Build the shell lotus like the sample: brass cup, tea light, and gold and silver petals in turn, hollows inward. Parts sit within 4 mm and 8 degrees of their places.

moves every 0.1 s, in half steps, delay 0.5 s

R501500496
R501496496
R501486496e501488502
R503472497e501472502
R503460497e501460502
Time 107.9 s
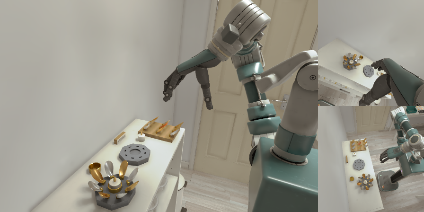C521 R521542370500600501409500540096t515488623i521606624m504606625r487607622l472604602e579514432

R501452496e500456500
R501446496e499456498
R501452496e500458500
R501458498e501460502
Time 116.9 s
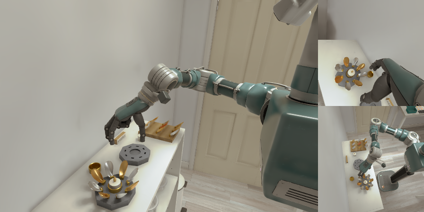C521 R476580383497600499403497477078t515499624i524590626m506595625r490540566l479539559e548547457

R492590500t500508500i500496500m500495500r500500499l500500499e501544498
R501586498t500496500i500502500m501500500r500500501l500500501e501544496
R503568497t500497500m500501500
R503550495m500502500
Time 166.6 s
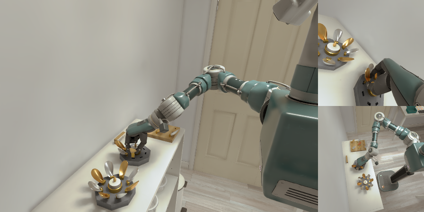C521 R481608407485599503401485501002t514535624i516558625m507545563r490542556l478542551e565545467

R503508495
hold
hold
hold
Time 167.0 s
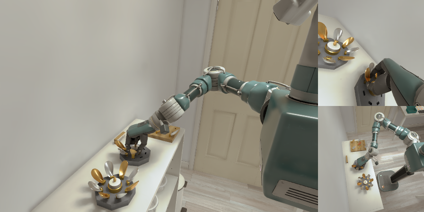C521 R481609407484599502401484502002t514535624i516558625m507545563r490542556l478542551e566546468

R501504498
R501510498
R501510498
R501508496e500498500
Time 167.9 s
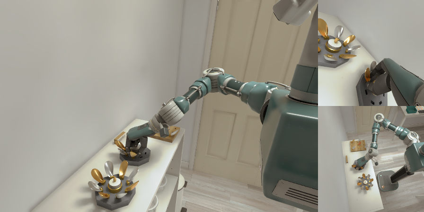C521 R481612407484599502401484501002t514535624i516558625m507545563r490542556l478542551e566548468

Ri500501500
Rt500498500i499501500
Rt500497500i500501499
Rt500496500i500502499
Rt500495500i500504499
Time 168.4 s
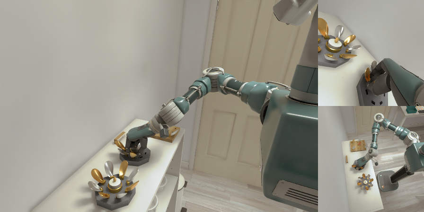C521 R481612407484599502401484501002t514535624i516558625m507545563r490542556l478542551e565547467

Rt500494500
Ri499502501
Rt500495501
hold
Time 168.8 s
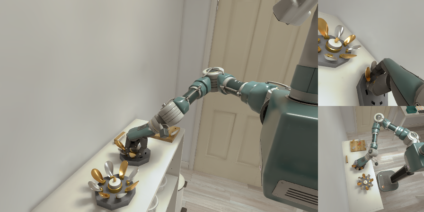C521 R481612407484599502401484501005t514533624i515561626m507545563r490542556l478542551e565547467

Rt500496501
R501500498
R504500499
R504498501t500497501
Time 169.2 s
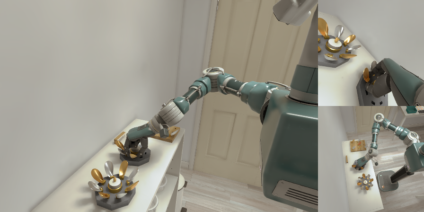C521 R481612407484599502401484501009t514530623i516563624m507545563r490542556l478542551e565547467

R505498503
R505492505
R505484505t500499501
R503470503t500502500m500499503r500499502l500499502
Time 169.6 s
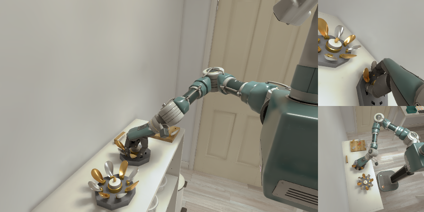C521 R481612407484599502401484501011t514529623i515564626m507545563r490542556l478542551e565547467

R500460500t501503500i500501500m500500504r500499503l500499503
R500448508502492499500m500499508r500499507l501498506
R503436526502478499500t501501500l501500504
R506442546504468499500m499501504l500500502e562454514
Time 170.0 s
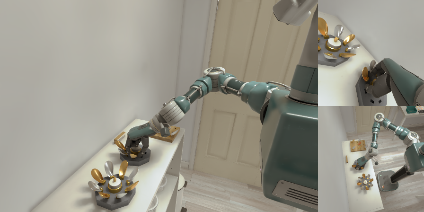C521 R482612408484599502401484502013t514527624i515564626m507545563r490542556l478542551e567547468

R509464556504462501500m500500502r500499503l500500502e563458512
R507480556504460501500m500500502r500500502
R507486556504460501500m500500502r500500502
R506488559504460501500m500500502r500500502l501500501
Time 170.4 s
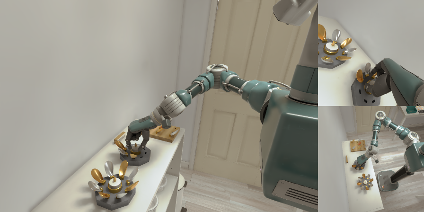C521 R482604410484599503401484499012t515528624i515565626m507544567r490541559l478540554e570543469

R508492558504460501500l501500501
R510494558504460501500e523544508
R510496558504458501500l500499501e517554508
R511504572504452501500e504560505
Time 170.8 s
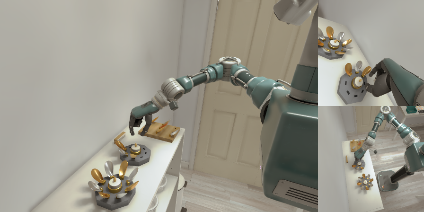C521 R483595421484599501405485473012t515528624i515566626m507544572r490540564l478540557e583535472

R513510586505444503500
R515518593505438505500
R513520592504438507500
R512522580504446505500
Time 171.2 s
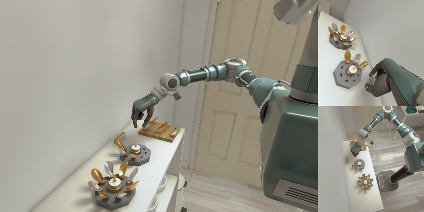C521 R484593435483599499417485446012t515528624i515566626m507544574r490540566l479540559e590538473

R508524552503462503500
R504520524502480501500
R502510506
R502502499502498499500
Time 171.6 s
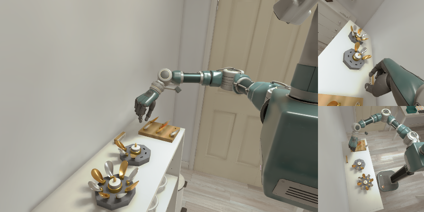C521 R487595453482598495445486418012t515528624i515566626m507544574r490540566l478539559e588548473

hold
hold
hold
R499502496
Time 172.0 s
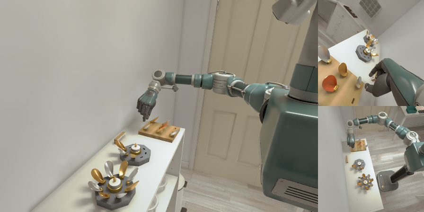C521 R488600466481598491471485405012t515528624i515566626m507544574r490540566l478539559e579552472

R496514499
R492528502
R492540500502502499500
R494546500
R499542498
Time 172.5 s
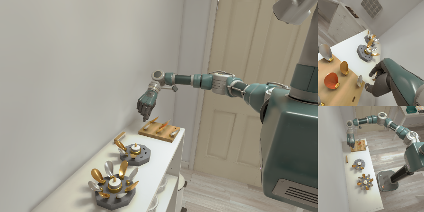C521 R488600466481598491472486405012t515528624i515566626m507544574r490540566l478539559e579552472

R503530497
R505514495
R503504495
hold
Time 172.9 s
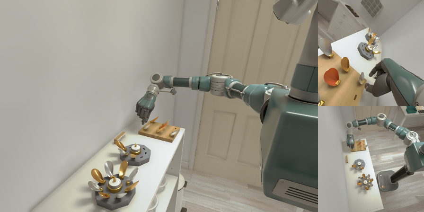C521 R486606467481598491471486405012t515528624i515566626m507544574r490540566l478539559e576555471

hold
R503504495t501505500i501493500
R503506495
Ri501493500
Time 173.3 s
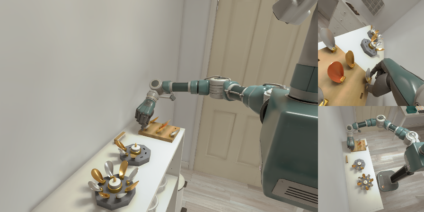C521 R486613467481598492471486405011t515528624i515566626m507544574r490540566l478539559e576558470

R500506494t501505500i500493500
Rt501506500i500498499
Rt501507498i501492497r500500499
Rt502513496i502487495m500500497r500500497l501501498
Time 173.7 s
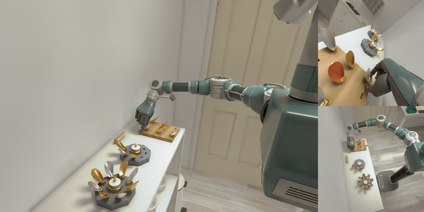C521 R486613467481598492471487405009t514529624i516563626m507544574r490540566l478539559e576558470

R501504496t503518493i504481492
R501488496t503517494i503482493m500500497r500500497l501501497
R503470495i503482493m500500497r500500497
R503442495m500500497r500500497l501500498e503476503
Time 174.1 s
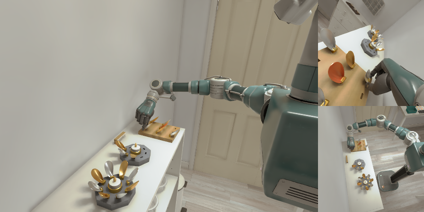C521 R486613467481598492471487405005t514531625i516559626m507544574r490540566l478539559e576558470

R504424493m500500497r500500497l500500498e501470504
R501416475500504500500e512468505
R502422454499510498500m500500497r500501497l500500498e516472506
R504440422496518495500e527478507
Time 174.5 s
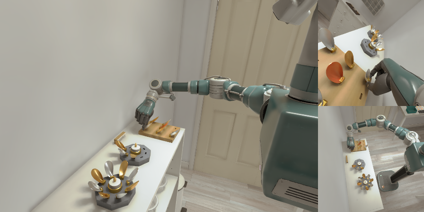C521 R486612467481598492471487405002t514534624i517557625m507544571r490540563l479540557e575558470

R502462394496524495500t504516495m500500497r500501497l500501498e531484508
R505482381496526495500e528490505
R504488379496528495500m500501498r500501498l500501498e519486503
R505498381496528493500
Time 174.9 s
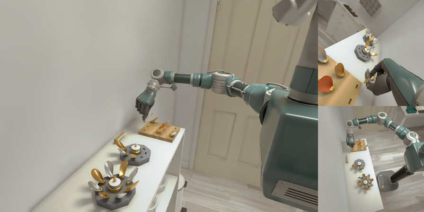C521 R486596464481598492469487406002t514534624i518557626m507544567r490540560l479540554e578552472

R505510381494528493500
R505520382495528495500r500502499l500501500
R505532391495526495500e476490494
R504552422495516497500
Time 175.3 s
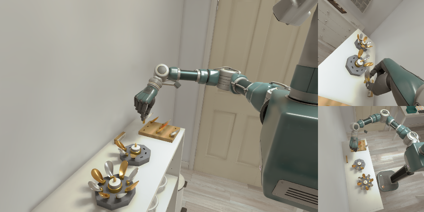C521 R487589442484599493452486413002t514534624i518557626m507544564r490541557l478541552e584548473

R503568460498508499500
R504566484
R503546495
R501522498
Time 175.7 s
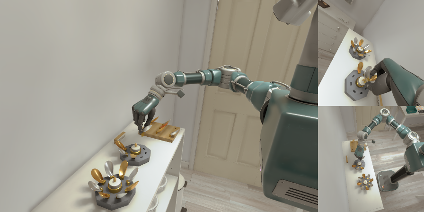C521 R488592417487599493435487425002t515534624i518557626m507545563r490542556l478542551e584545473

R501506498
hold
hold
R502502499502504499500
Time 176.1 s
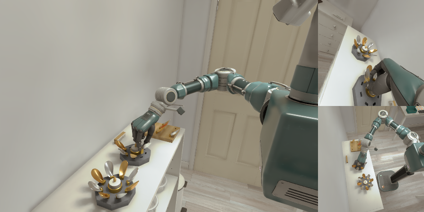C521 R489605409488599492431486429002t515534624i518557626m507545563r490543556l478542551e580547472

R502504499502508499500
R501504498
R501504496
R499506496
R497506497
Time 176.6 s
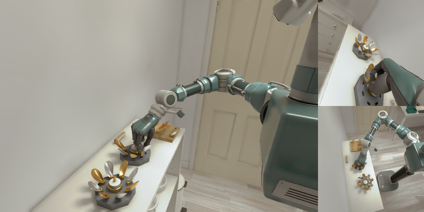C521 R489607409488599492431486429002t515534624i518557626m507545563r490543556l478542551e579549472

R499506496
R503506495t504517494
R503504497
R503502497
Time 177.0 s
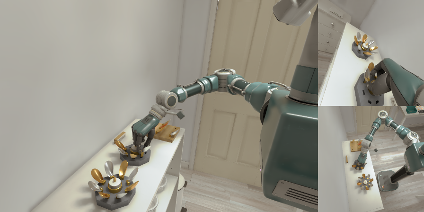C521 R489608410488599494428487432002t515534624i518557626m507545563r490543556l478542551e579549472

hold
R501500496
hold
R501506496e498494501
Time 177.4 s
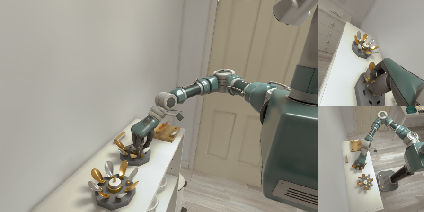C521 R488610410488599493428487432002t515534624i518557626m507545563r490543556l478542551e579549472

R501510498e498498499
R501510498
R501508498
hold
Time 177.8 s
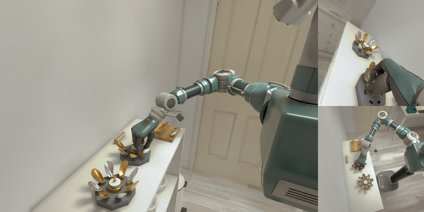C521 R488610410488599494428487432002t515534624i518557626m507545563r490543556l478542551e579549472

hold
Rt502512496i501487495
Rt501504499i500495499
Rt500499500i500501500
